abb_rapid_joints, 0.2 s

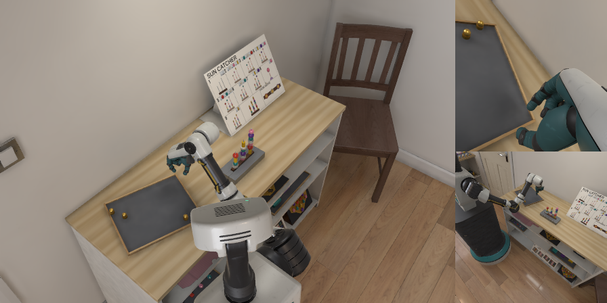R joints 48 21 95 38 -102 -16, 599 -296 921, -1 3 -100, 89 45 0, 15, tips 15 26 124, 15 68 126, 7 43 74, -10 40 66, -21 39 60. Torso joints 257. Base. Camera -227 303 2063, 48 -50 -72, -72 -70 0
MoveAbsJ [48.1,20.5,94.6,38.1,-101.5,-16.1], vmax, fine, tool0;
g_MoveTo 15.1;
Set_thumb [15.0,25.7,124.4];
Set_index [14.8,68.3,125.6];
Set_middle [6.6,43.2,74.0];
Set_ring [-9.6,40.0,66.2];
Set_little [-21.3,38.7,59.6];
Set_torso [256.8];
Set_base [0.0,0.0,0.0];

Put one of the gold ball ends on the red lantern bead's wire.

MoveAbsJ [48.3,10.9,93.6,29.1,-101.3,-18.7], vmax, fine, tool0;
Set_thumb [15.2,25.1,124.4];
Set_index [14.6,68.7,125.6];
Set_middle [6.5,43.4,74.2];
Set_ring [-9.6,39.9,66.2];
Set_little [-21.2,38.8,59.4];
Set_base [0.1,0.1,0.0];
